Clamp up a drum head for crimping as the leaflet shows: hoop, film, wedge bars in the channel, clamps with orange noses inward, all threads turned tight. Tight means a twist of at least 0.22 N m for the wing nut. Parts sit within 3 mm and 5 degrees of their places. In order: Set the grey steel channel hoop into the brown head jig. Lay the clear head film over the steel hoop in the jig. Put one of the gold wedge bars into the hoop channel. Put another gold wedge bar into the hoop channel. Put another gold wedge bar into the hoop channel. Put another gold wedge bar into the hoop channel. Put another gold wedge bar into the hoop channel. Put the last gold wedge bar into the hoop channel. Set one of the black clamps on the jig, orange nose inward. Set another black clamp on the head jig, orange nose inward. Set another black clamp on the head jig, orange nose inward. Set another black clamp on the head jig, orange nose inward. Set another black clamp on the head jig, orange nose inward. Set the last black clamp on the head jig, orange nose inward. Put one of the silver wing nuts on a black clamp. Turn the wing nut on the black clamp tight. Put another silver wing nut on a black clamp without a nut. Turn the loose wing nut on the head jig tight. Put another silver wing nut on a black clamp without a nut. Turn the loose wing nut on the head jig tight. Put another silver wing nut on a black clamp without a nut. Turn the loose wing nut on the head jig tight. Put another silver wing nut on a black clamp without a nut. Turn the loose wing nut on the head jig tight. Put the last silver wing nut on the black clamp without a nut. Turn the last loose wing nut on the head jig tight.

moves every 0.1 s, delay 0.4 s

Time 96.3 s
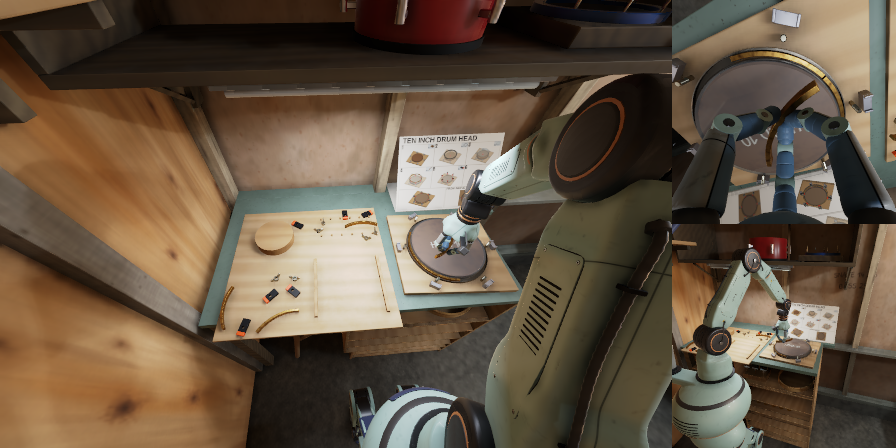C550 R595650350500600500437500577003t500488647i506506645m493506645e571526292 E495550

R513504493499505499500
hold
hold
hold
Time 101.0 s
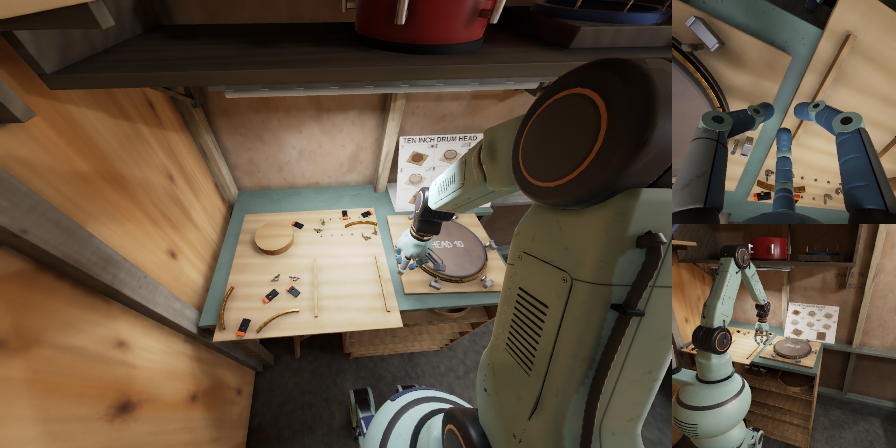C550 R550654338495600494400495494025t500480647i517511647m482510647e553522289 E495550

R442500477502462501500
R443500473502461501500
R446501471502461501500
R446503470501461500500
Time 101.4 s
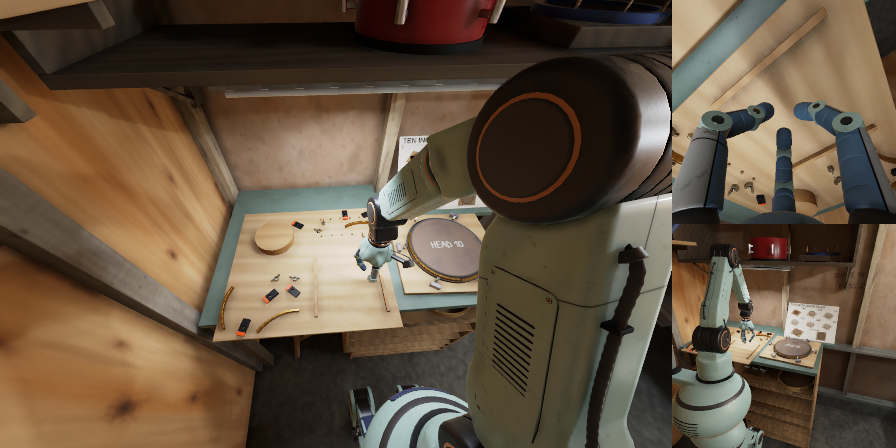C550 R527654333497600496415495448025t500480647i517511647m482510647e545522286 E495550

R446506472501463500500
R444509476500464500500
R444512480500467500500
R447514485500471501500
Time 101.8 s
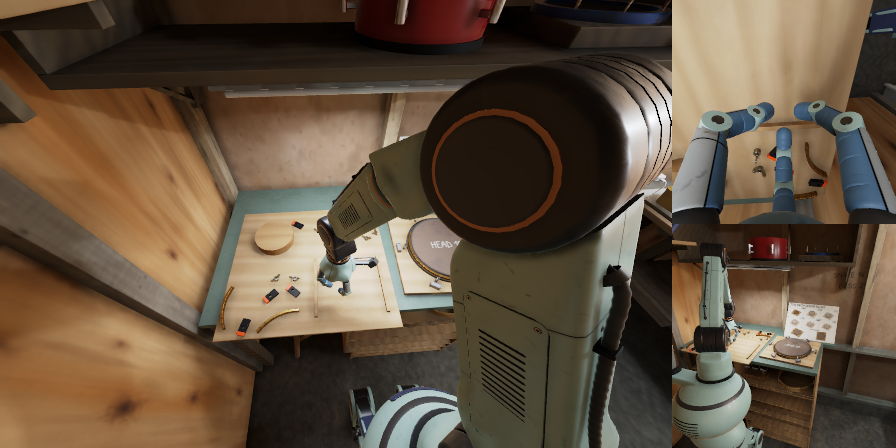C550 R498654320499600499465499406025t500480647i517511647m482510647e531522281 E495550

R459512490500478501500
R473508494500486501500
R487504498500493501500
hold
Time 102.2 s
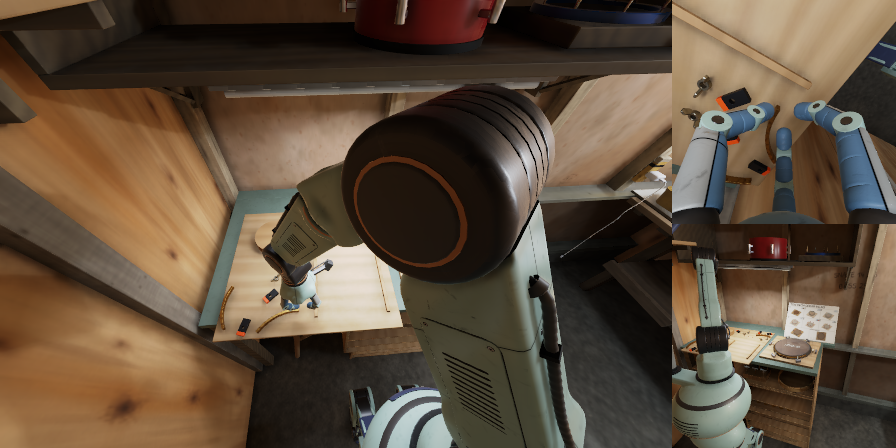C550 R477657311501600500512500401025t500480647i517511647m482510647e520526280 E495550

hold
hold
R499507501500500500500
R499514501
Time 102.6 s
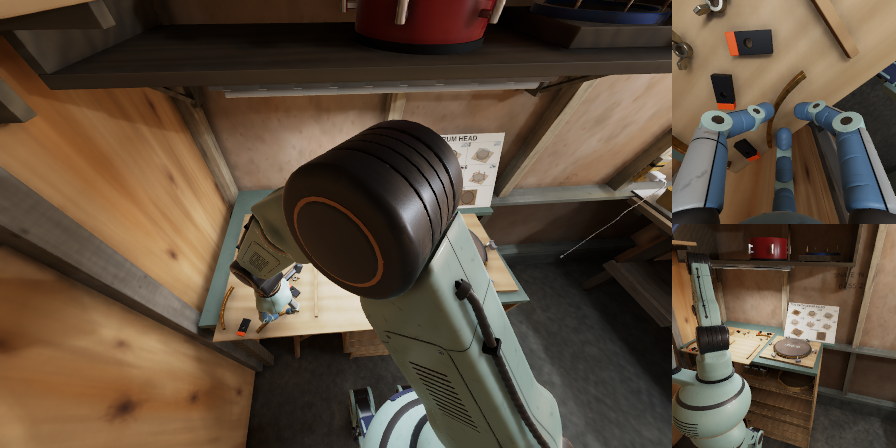C550 R464661307500600500535500406025t500480647i517511647m482510647e511531280 E495550

R499518501
R499518501
R500516500
R500512500
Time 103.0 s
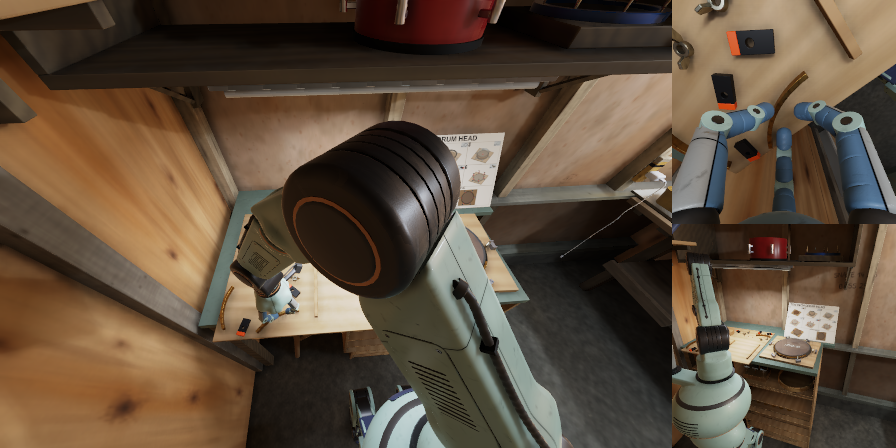C550 R463663308500600500536500407025t500480647i517511647m482510647e510532282 E495550

R500507500
hold
Rt500505500i495497500m504497500
hold
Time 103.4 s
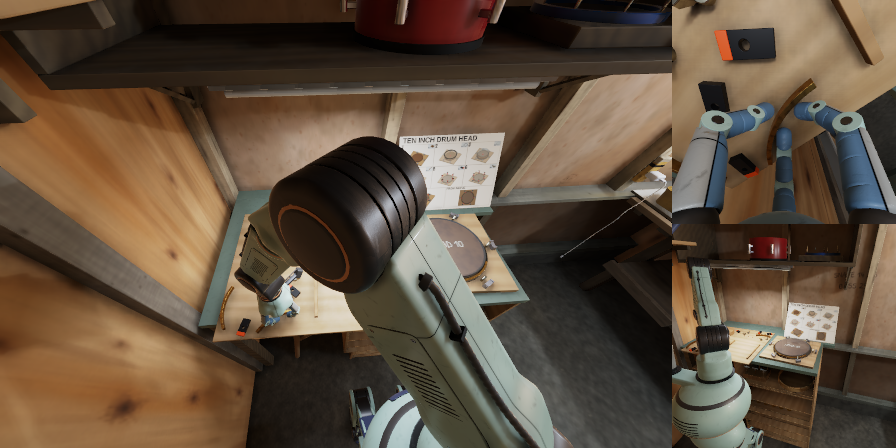C550 R463670308500600500535500406025t500480647i517511647m482510647e507536284 E495550

Rt500505500m505497500
Rt500505500i495497500m505497500
Rt500505500i495497500m505497500
Rt500505500m505497500
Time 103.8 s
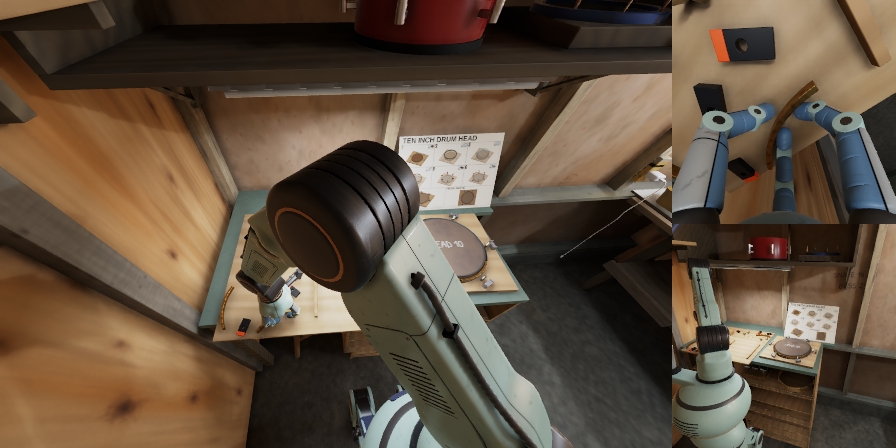C550 R463671308500600500535500406019t500483647i515509647m484509647e506537284 E495550

Rt500502499i498498498m503498498
Rt500505497i494496496m506496496
Rt500507495i491494493m509494493
Rt500508496i491493494m509494494
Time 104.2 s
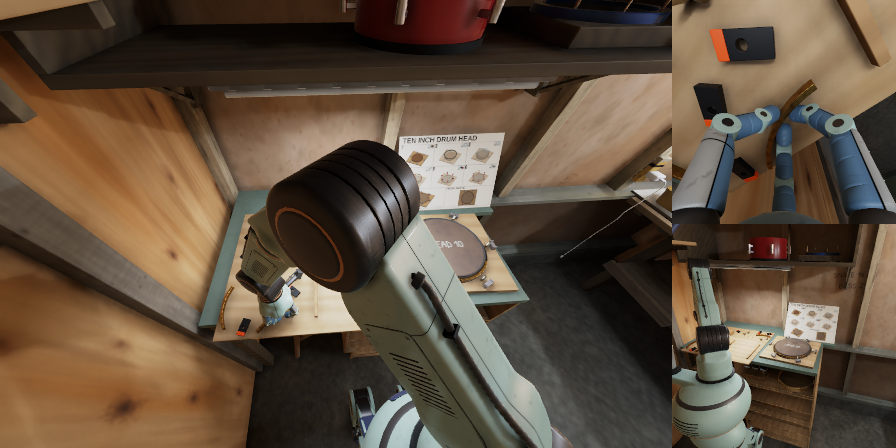C550 R463671308500600500535500406011t500487647i511507647m488507647e506537284 E495550

hold
hold
hold
hold
